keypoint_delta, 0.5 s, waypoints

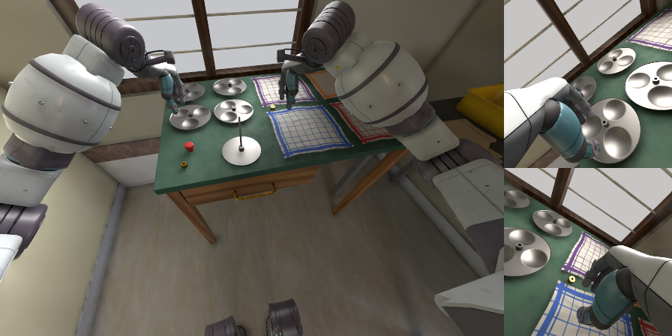R 129 347 562, 0 100 -1, -12 1 99, 39, tips 22 28 153, 34 87 155, 9 87 154. L -265 343 531, 0 100 -1, 5 -1 -100, 41, tips 22 -26 153, 34 -87 155, 9 -88 154. Base. Head -14 54. Camera 1228, 0 81 59, 100 0 0

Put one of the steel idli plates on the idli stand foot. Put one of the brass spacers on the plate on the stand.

R456512554497500506503499497t500500500i500499500m500499500 L529505531497501507505500498t500497500i500500500m500500500 B500500500
